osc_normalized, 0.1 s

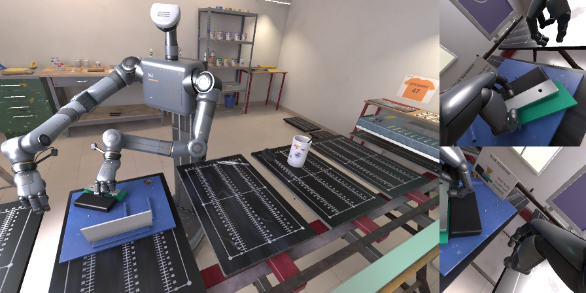R 689 -114 42, 0 -1 -100, 50 86 -1, 22, tips 17 27 124, 25 66 124, 6 66 125, -13 40 67. L 523 7 32, 0 0 -100, -89 -45 1, 11, tips 17 -27 108, 26 -65 109, 6 -45 64, -14 -43 57. Base. Camera 919 651 648, -80 -33 -50, -42 90 8

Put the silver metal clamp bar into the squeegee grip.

[0.000, 0.000, 0.000, 0.000, 0.000, 0.000, 0.53, 0.000, 0.000, 0.000, 0.000, 0.000, 0.000, 0.000, 0.000, 0.000, 0.000, 0.000, 0.000, 0.001, 0.002, -0.016, 0.000, 0.000, 0.000, 1.00, 0.000, 0.000, 0.000, 0.000, 0.000, 0.000, 0.000, 0.000, 0.000, 0.000, 0.000, 0.000, 0.000, 0.000, 0.000]
